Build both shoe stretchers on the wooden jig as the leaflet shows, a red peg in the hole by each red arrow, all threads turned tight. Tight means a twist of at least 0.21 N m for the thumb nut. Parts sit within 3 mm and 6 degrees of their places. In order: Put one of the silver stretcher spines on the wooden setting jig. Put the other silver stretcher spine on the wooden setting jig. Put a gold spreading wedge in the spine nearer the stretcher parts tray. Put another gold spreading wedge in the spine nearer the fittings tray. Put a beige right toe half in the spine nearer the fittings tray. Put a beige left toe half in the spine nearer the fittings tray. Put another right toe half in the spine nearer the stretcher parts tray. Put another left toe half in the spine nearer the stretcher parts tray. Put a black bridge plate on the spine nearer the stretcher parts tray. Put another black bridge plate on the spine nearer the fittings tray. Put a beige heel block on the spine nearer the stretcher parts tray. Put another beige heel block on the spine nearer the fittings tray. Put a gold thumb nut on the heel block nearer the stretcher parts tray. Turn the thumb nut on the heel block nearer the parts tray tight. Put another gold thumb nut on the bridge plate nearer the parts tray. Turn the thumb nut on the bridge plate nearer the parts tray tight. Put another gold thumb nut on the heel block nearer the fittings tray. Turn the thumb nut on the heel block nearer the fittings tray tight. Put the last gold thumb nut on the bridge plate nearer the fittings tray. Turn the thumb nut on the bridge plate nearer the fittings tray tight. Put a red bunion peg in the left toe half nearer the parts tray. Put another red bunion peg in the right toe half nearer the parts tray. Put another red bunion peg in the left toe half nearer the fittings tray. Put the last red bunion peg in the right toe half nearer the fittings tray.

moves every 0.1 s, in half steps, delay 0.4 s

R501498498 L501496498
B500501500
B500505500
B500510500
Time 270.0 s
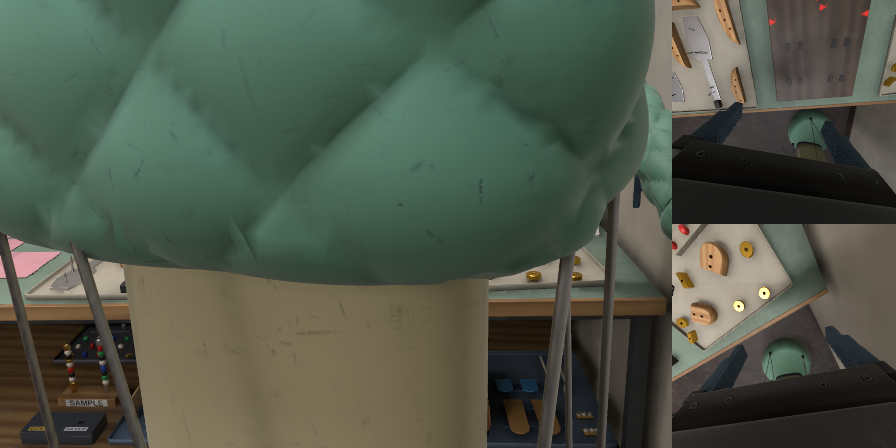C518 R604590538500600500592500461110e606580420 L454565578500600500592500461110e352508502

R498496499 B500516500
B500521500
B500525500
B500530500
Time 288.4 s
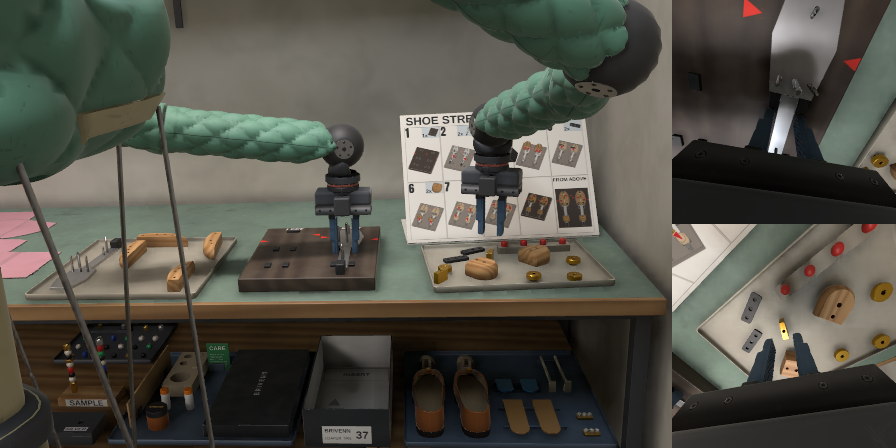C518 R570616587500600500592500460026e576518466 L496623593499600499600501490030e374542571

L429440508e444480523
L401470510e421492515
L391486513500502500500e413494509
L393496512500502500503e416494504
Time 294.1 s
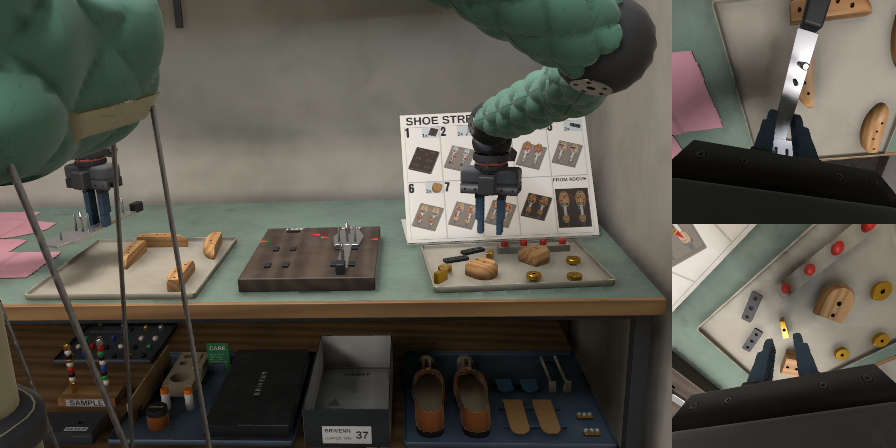C518 R569616587500600500592500460026e576519466 L372607608500600501585500447022e265505559

L577494486502562499500
L575496486500562500500e568516541
L580496487500562500500e572514541
L576496488500560500500e573514537
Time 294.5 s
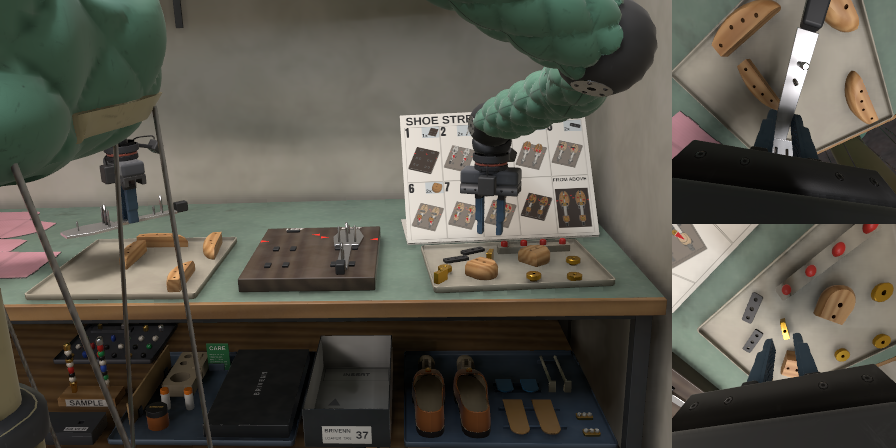C518 R569616587500600500592500460026e576519466 L389606606500600500550500413022e276509566

L578496488500564500500e575514536
L578496488500564500500e577512536
L575496486500562500500e579510535
L577494486500562500500
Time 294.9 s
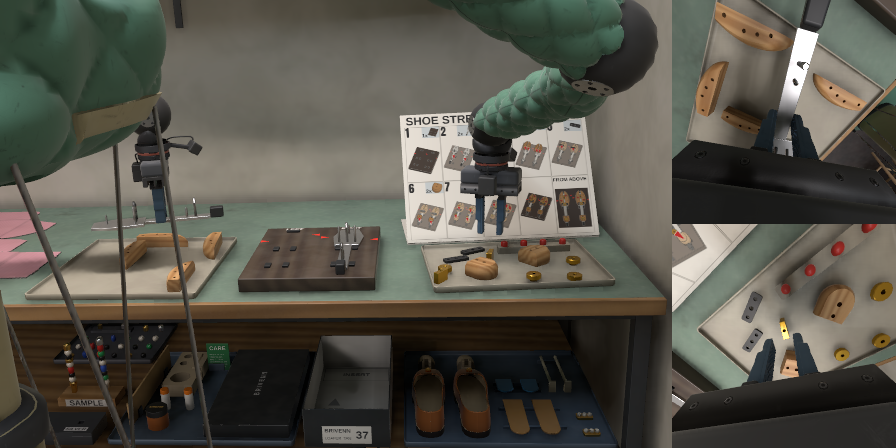C518 R569616587500600500592500460026e576518466 L406606604500600500505500400022e289512573

L575496486500562500500
L576496488502564499500
L576496488501564498500
L576496488500562500500
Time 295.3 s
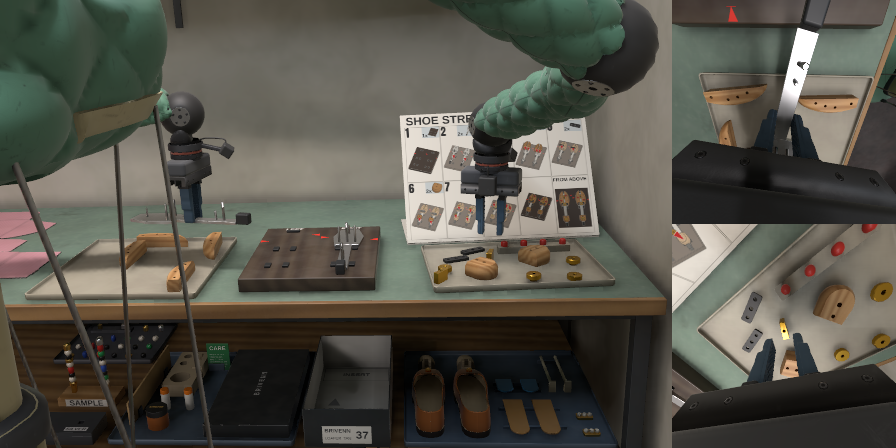C518 R569616587500600500592500460026e576519466 L423606601499600500458499409022e304513580

L575496486500562500500e589496526
L573498487500562500500
L574500489500564500500
L571510488500562500500
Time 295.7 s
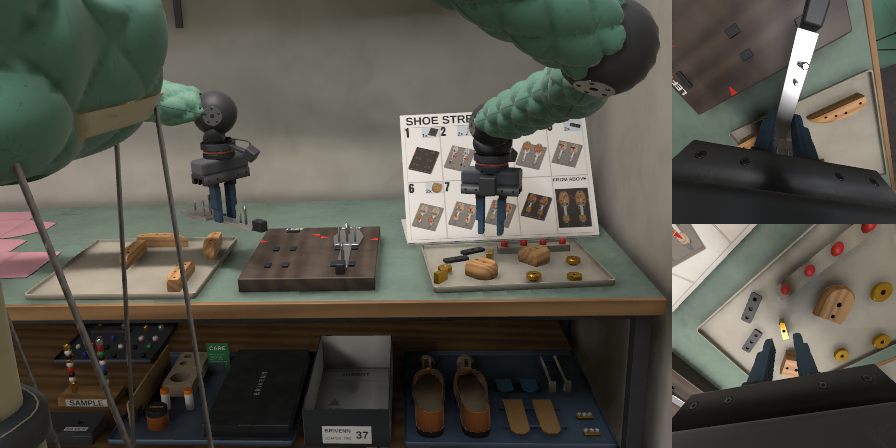C518 R570616587500600500592500460026e576518466 L440606599500600500420500439022e320514586

L568518489501558498500
L552536491501548498500
L529550494500532500500
L510548497500516500500
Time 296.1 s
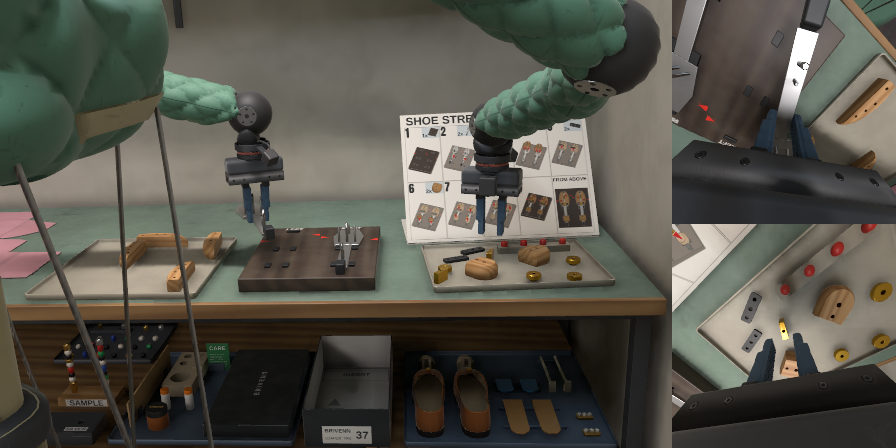C518 R570616587500600500592500460026e576518466 L456607597499600500402499483022e336513590

L499538498
L498518499
L498504499
hold
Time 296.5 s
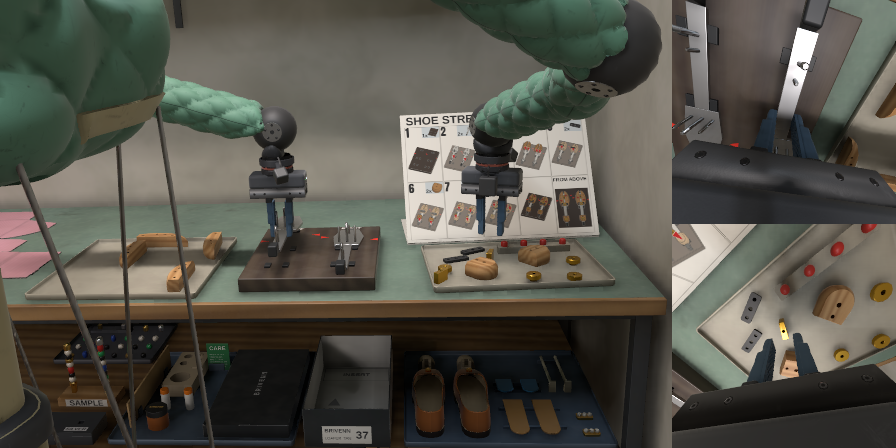C518 R570616587500600500592500460026e576518466 L465618596499600499400499509022e346517589

hold
hold
hold
L494496500
Le511498501
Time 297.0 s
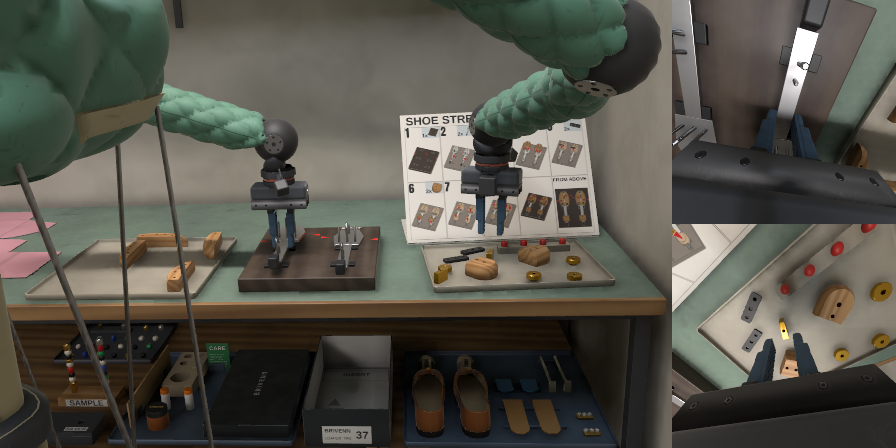C518 R570616587500600500592500460026e576518466 L465620596500600500400500509022e347518588

hold
L498496499
hold
hold
L498498501
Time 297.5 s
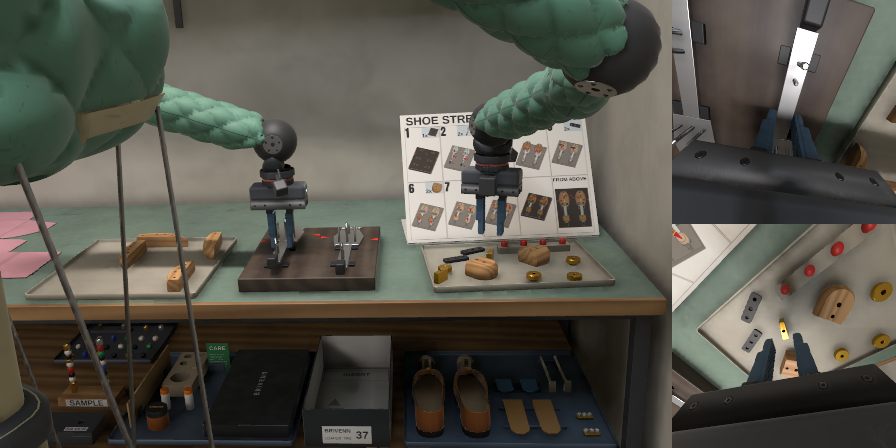C518 R569616587500600500592500460026e576518466 L464620596500600500400500509022e347517588

L498502501502502499500
L498506501
L498506499502500499500
L498502499
L498500499
hold
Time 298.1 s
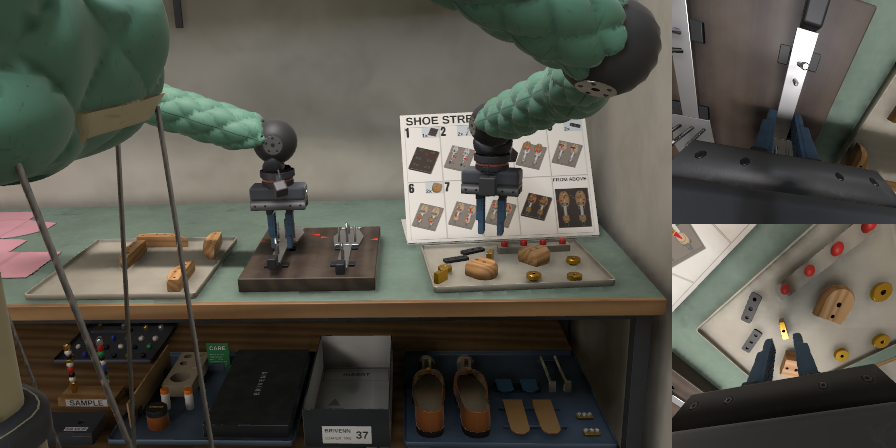C518 R570616587500600500592500460026e576518466 L464621596500600500401500510022e347518588

L498498499
L497498497
L495498497
hold
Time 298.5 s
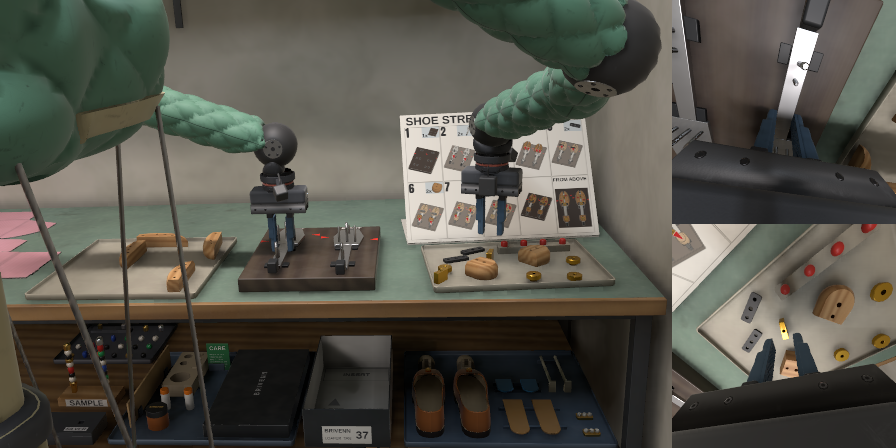C518 R570616587500600500592500460026e576518466 L464623596500600501400500510022e347518588

L496498501
L498500501
L499504498
hold
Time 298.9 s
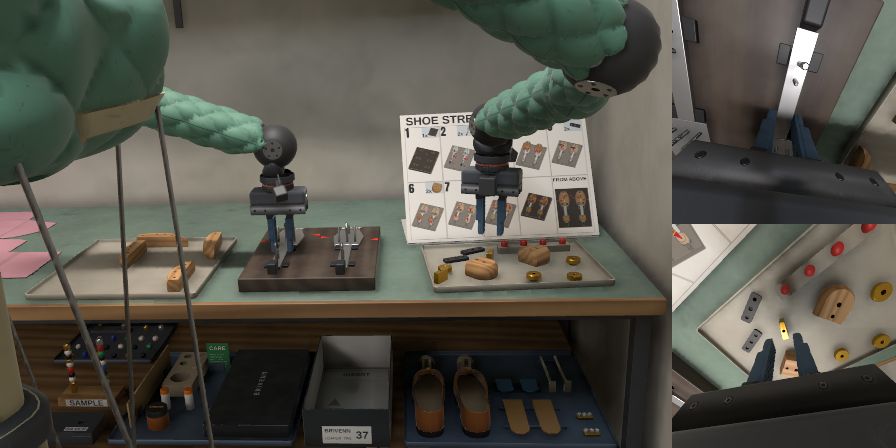C518 R570616587500600500592500460026e576518466 L464623596500600501400500510022e347518588

L498500499
hold
hold
L498500499499500498510
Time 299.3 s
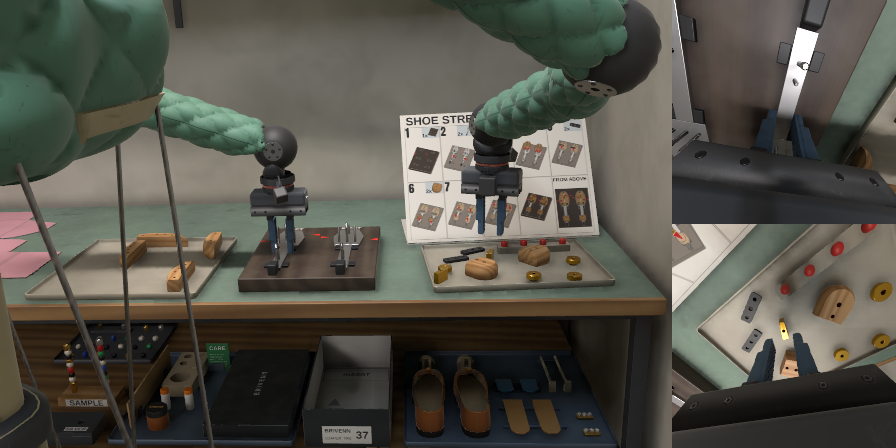C518 R569616587500600500592500460026e576518466 L464624596500600501400500510022e348519588

L498500499499500498508
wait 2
R498504499 L498490499
R498524499e481512528 L498470499
R498540499500498500500 L496444499
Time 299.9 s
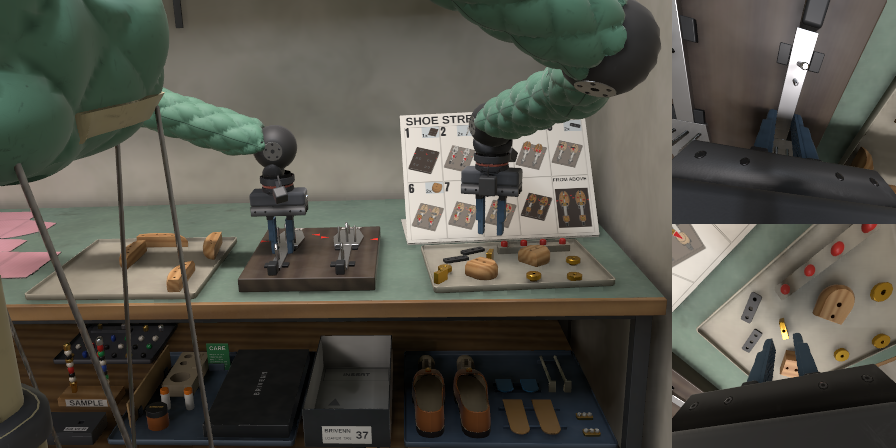C518 R570616587500600500592500460026e576518466 L464624596500600500400500510032e347519588

R499546498 L494418500
R498542499499498498500 L480414510500498500500
R498528499 L447438526e460464512
R497516497500500500474 L421462537500496500500e442468507
